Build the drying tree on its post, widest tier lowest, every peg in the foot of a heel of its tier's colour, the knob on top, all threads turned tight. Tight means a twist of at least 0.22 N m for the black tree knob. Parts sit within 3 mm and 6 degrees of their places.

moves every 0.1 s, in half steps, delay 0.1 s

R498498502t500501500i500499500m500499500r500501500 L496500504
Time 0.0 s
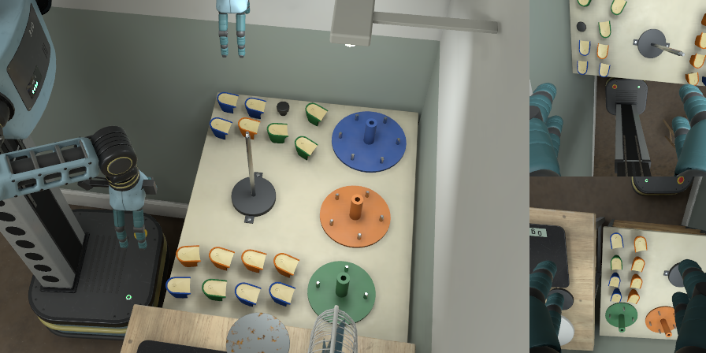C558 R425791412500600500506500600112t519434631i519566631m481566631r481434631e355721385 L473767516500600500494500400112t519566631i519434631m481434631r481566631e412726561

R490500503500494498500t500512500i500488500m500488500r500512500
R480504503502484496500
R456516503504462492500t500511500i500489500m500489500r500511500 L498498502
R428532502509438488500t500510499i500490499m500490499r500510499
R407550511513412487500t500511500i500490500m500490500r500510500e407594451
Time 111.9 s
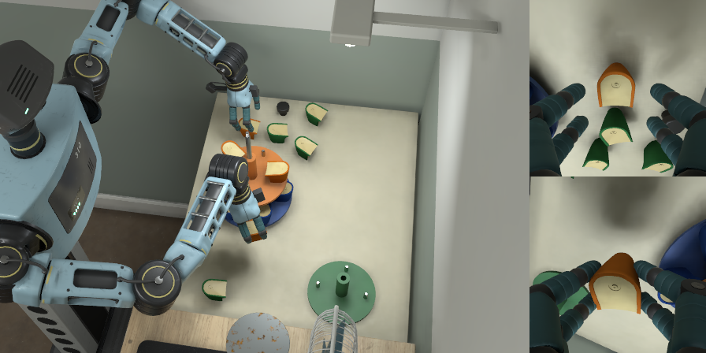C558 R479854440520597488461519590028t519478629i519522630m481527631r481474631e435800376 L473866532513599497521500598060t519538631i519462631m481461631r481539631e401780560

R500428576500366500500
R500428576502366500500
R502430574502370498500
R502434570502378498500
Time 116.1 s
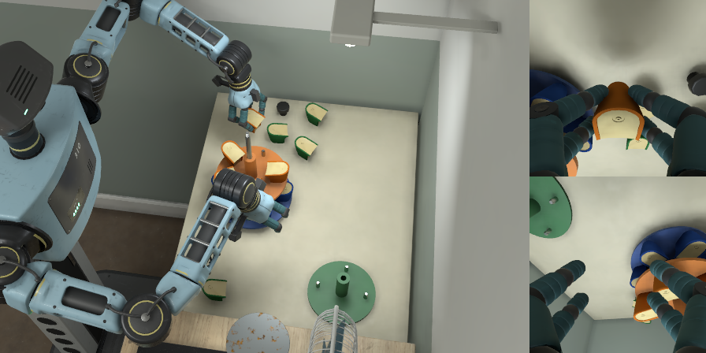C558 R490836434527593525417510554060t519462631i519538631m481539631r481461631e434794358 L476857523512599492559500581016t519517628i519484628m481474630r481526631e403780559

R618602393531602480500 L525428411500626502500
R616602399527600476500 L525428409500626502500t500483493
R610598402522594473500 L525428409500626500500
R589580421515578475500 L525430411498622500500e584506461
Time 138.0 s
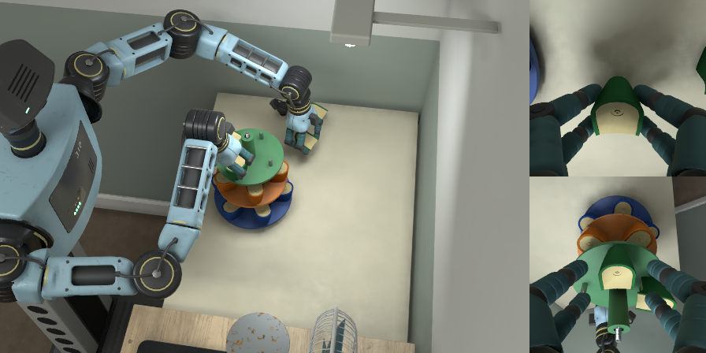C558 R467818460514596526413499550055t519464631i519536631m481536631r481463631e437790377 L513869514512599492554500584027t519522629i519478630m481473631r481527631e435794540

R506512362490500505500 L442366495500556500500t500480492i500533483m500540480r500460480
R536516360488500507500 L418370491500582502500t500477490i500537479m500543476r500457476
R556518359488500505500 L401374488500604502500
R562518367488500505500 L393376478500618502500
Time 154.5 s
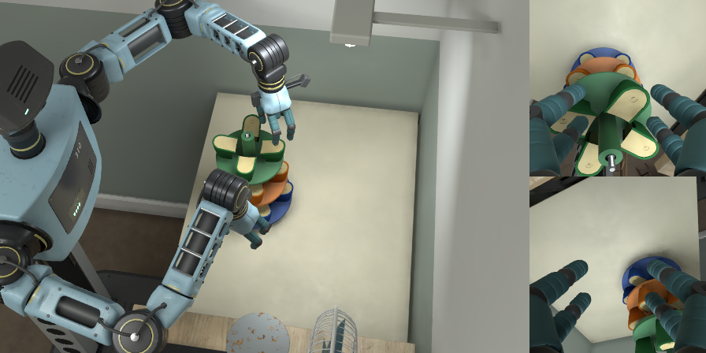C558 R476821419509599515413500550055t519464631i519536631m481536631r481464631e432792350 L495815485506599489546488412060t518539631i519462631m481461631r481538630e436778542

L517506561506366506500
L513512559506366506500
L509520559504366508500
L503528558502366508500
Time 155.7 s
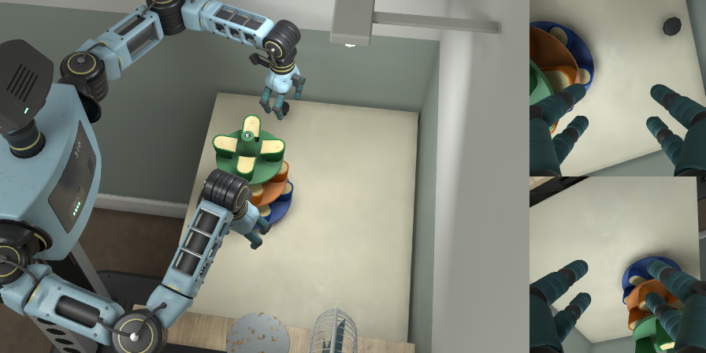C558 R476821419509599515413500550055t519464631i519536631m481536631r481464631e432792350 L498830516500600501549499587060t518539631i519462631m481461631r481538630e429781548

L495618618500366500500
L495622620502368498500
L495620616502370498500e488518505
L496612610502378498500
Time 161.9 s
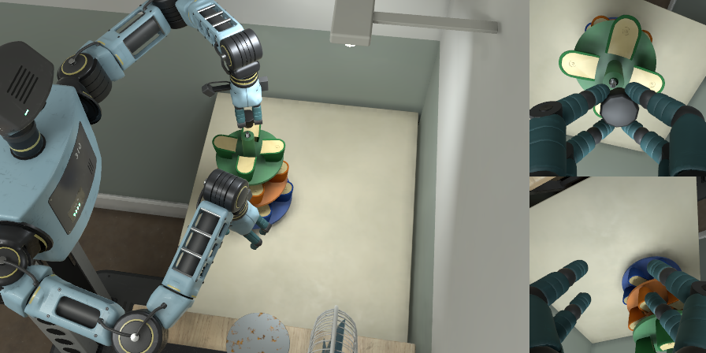C558 R476821419509599515413500550055t519464631i519536631m481536631r481464631e432792350 L478801480501600501486499599013t521514629i519485630m481490628r481511629e436769540

Li502533479m502524486r502474485
L496504498i502533479m502524486r502474485
Li502533479m502524486r502474485
Li502534478m502524486r502473484
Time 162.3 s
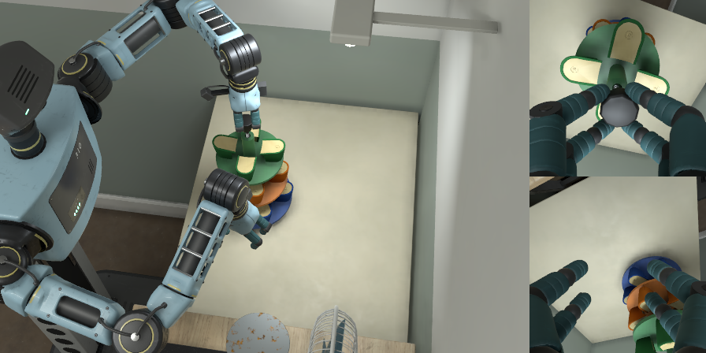C558 R476821419509599515413500550055t519464631i519536631m481536631r481464631e432792350 L478803479500600501487499599013t521514629i519485630m481490628r481512629e436769540

Li502534478m502524486r502473484
Li502533478m502524486r502473484
Lt497480490i502533479m503524486r503473484
L498500498i502533479m503524486r503473484
L498502496i503533478m503524486r503473484
L498504494i503533478m503524486r503473484
L498508494i503533478m503524486r503473484
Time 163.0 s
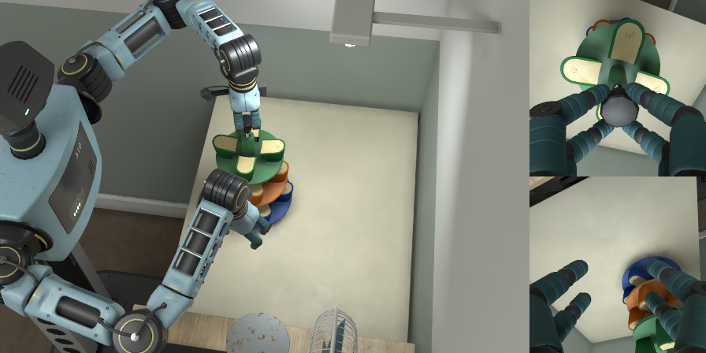C558 R476821419509599515413500550055t519464631i519536631m481536631r481464631e432792350 L478803479500600500487500599013t521514629i519485630m481490628r481512629e436769540

L498512496i503533478m503524486r503473484
L496516498i503533478m503524486r503473484
L496518500i503533478m503524486r503473484
L496518500i503533478m503524486r503473484
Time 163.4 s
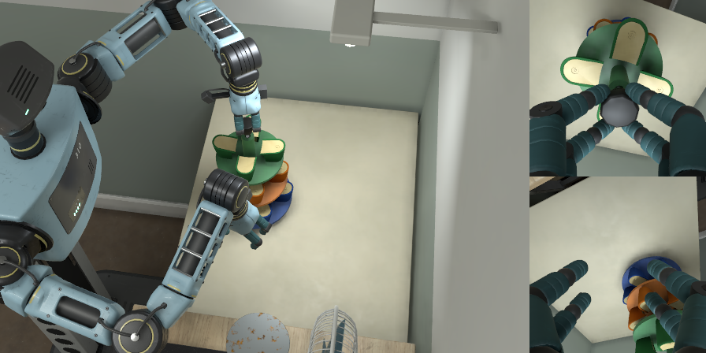C558 R476821419509599515413500550055t519464631i519536631m481536631r481464631e432792350 L478805479500600500487500599013t521514629i519485630m481489628r481512629e437770540

L496514500t497480489i503533478m503524486r503473484
L494510500t497481490i503531480m504525485r503472483
L494508500i503531480m504525485r504472483
Li503531480m504525485r504471483
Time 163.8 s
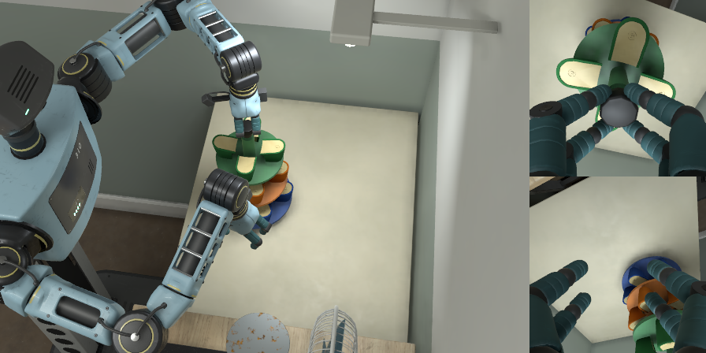C558 R476821419509599515413500550055t519464631i519536631m481536631r481464631e432792350 L478808479500600500487500599010t520513629i519487628m481489629r481512629e436771540

L494502500500514500500i503531480m504525485r504471483
L494500502500536500500i503532480m504525485r504472483
L494500500500570502500i504532480m504525485r504472483
L494500500500606502500i504532480m504525485r504472483
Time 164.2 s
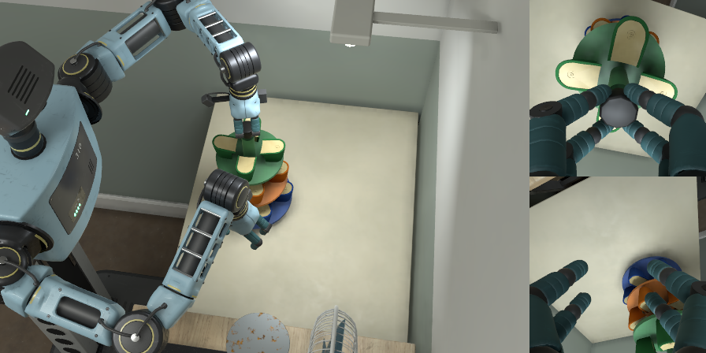C558 R476821419509599515413500550055t519464631i519536631m481536631r481464631e432792350 L478808479501600500492500600010t520513629i519486629m481489629r481512629e436771541

L496500500500632502500i504532480m504526485r504472483
L496500502500648502500i504532480m504525485r504472483
L496500502500652500500i504532480m504525485r504472483
L496500502500654500500t497482490i504532480m504525485r504472483e502502498
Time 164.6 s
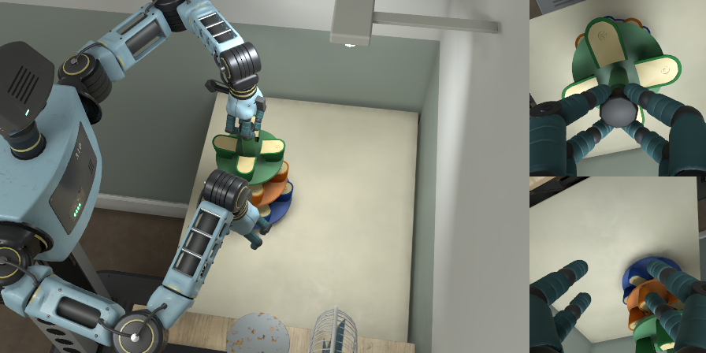C558 R476821419509599515413500550055t519464631i519536631m481536631r481464631e432792350 L478808479500600500551500586011t520513629i519486629m481489629r481512629e436772541

L496500502500656500500i504531480m504525485r504472483
L496500502500656500500i504531480m504525485r504472483
L498500502502656500500t497481490i504532479m504526485r504472482
L498500502502656500500i504532479m504526484r504471482
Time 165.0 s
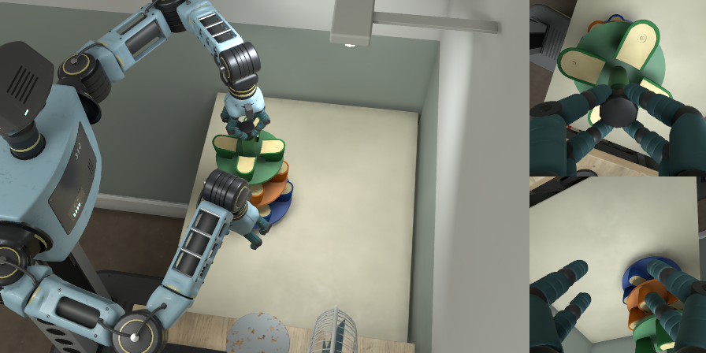C558 R476821419509599515413500550055t519464631i519536631m481536631r481464631e432792350 L477808479500600499598500522011t520513629i519486629m481489629r481512629e436773541

L498500500502654500500i504533479m505527484r504470482
L498500500500654500500i504533479m505527484r504471482e502502498
L498500500500654500500i504533479m505527484r505471482
L498500500500654500500i504533479m505527484r505471482
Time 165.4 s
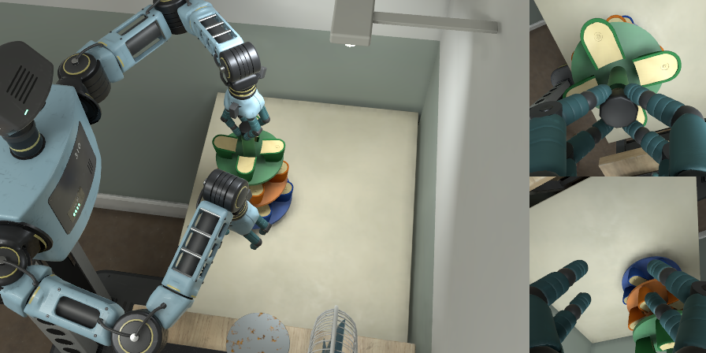C558 R476821419509599515413500550055t519464631i519536631m481536631r481464631e432792350 L477808479500600500582500443011t520513629i519486629m481489629r481512629e437774540

L498500500500654500500i504532479m505526484r505471482
L498500498500654500500i504532479m505526484r505471482
L498500498500654500500i504532479m505526484r505471482
L498500498500654498500i505533479m505527484r505471482e502502498
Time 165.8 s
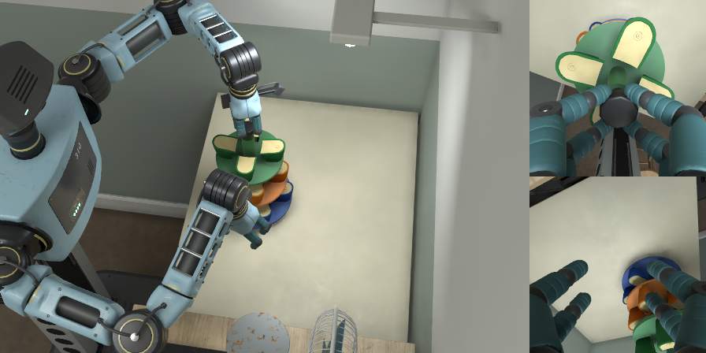C558 R476821419509599515413500550055t519464631i519536631m481536631r481464631e432792350 L477808479499600500515500401011t520513629i519486629m481489629r481512629e437774540

L498500498500654498500i505533479m505527484r505471482
L498500498498654500500i505533478m505527484r505471482
L496500498500654500500i505533478m505527484r505471482
L496500498500654500500i505533479m505527484r505471482
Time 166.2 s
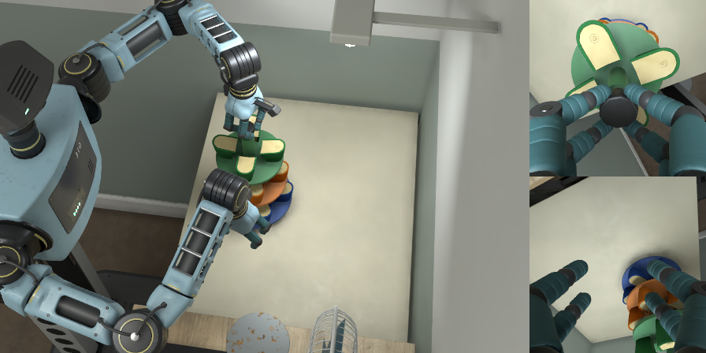C558 R476821419509599515413500550055t519464631i519536631m481536631r481464631e432792350 L477808479500600500438500422011t520513629i519486629m481489629r481512629e437775540

L496500498500654500500i505533479m505526484r505471482
L496500498498654500500i505533479m505526484r505471482e500502500
L496500498498654500500t496481490i505533479m505527484r505471482
L494500498498654500500i505533479m505527484r505471482
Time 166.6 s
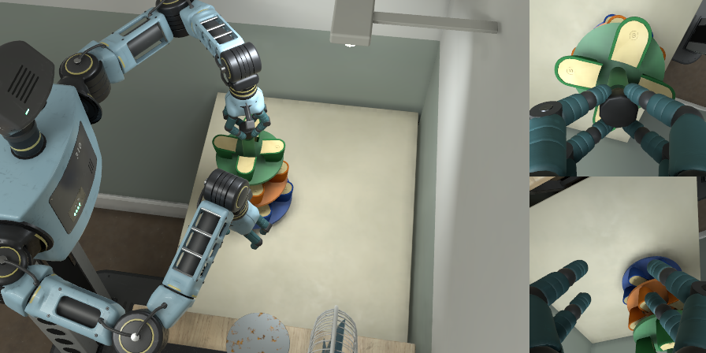C558 R476821419509599515413500550055t519464631i519536631m481536631r481464631e432792350 L478808479500600501400500492011t520513629i519486629m481489629r481512629e437776540

L494500498500644500500i505533478m505527484r505471482
L494500498500624500500i505533478m506527484r505471482
L494500498500590502500i505533478m506527484r505471482
L494500500500554502500i505533478m506527484r505471482
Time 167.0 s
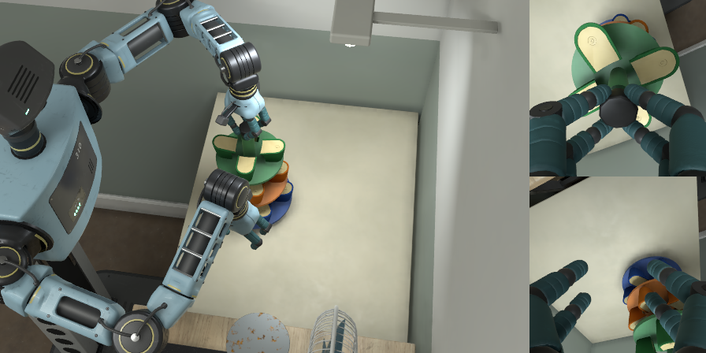C558 R476821419509599515413500550055t519464631i519536631m481536631r481464631e432792350 L478809479501600500423500564011t519513629i519486629m481488629r481512629e437776540

Li505533478m506527484r505471482
Li505533478m506527484r506470482
L494500500i505533478m506527484r506470482
Li505533478m506527484r506470482
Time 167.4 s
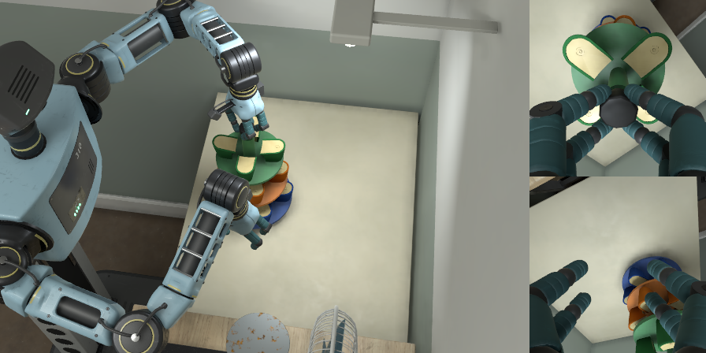C558 R476821419509599515413500550055t519464631i519536631m481536631r481464631e432792350 L478809479500600500440500580011t519513629i519486629m481488629r481512629e438777540

Li505533478m506528484r506471482
Lt499490495i503518491m503515493r503484492
Lt500499500i500499500m500499500r500499500
Lt500502500i500498500m500498500r500502500
Lt499504500i500497500m500496500r500504500
L494500498500484500500t499509501i500493501m500491501r500510501
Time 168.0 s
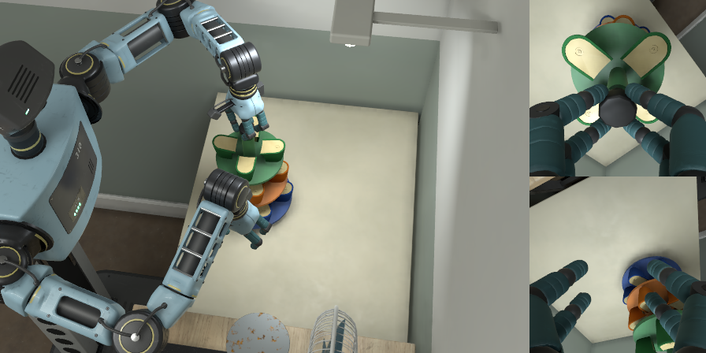C558 R476821419509599515413500550055t519464631i519536631m481536631r481464631e432792350 L478808479500600500441500581016t520515629i519483629m481486629r481513629e438777540

L496500498500462500500t499511501i500491501m500489501r500513501
L496500498500428500500t499508502i500490502m500488502r500513502
L498500498500396500500i500495501m500493501r500507501e498492502
L498500498500372500500i500499501m500498501r500502501
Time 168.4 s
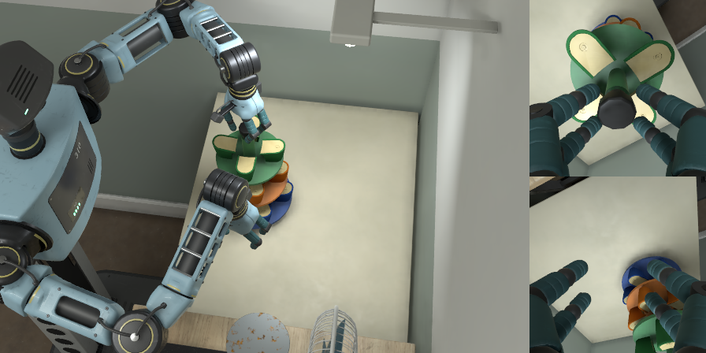C558 R476821419509599515413500550055t519464631i519536631m481536631r481464631e432792350 L477809479500600500425500566035t519525631i519474631m481475631r481526631e437777540

L498498498500358500500r500499500
L498498498500352498500
L496498500500350500500
L496498500500350500500
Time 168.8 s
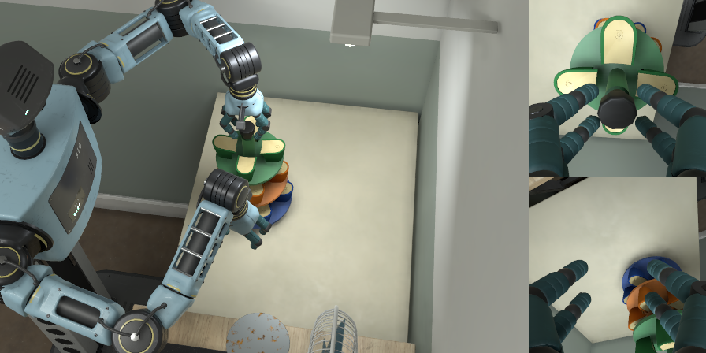C558 R476821419509599515413500550055t519464631i519536631m481536631r481464631e432792350 L477809479500600500400500497035t518526631i519474631m481474631r481526631e437776540

L496498500500350500500
L498498498502350500500
L498498498502350500500e500492500
L498500498502350500500
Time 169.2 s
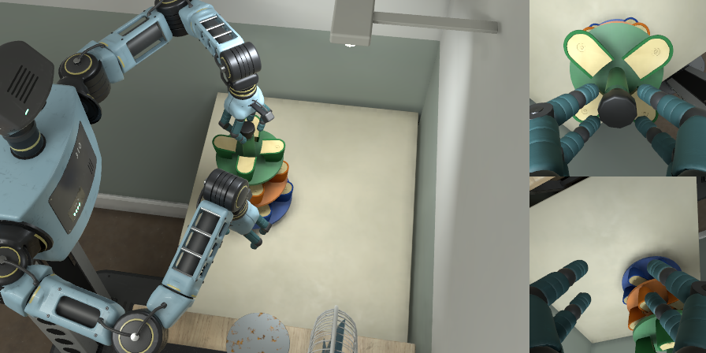C558 R476821419509599515413500550055t519464631i519536631m481536631r481464631e432792350 L477809479500600500432500426035t518526631i519474631m481474631r481526631e437776540

L498498498500350498500
L496498498500350498500
L496498498500352500500
L496500498500352500500
